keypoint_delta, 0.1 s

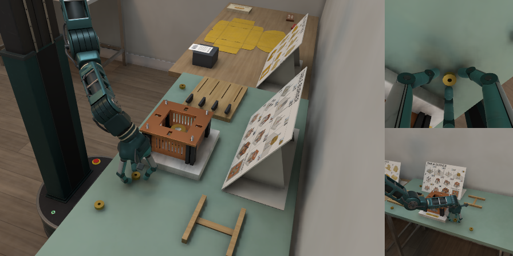R -135 751 706, 0 100 0, -98 0 20, 42, tips 0 -30 152, 25 15 153, -25 14 153. Base. Camera 768, 3 62 78, 100 -5 0

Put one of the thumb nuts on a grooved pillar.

R500500500494500502506500499t500504500i496497500m503498500 B500500500
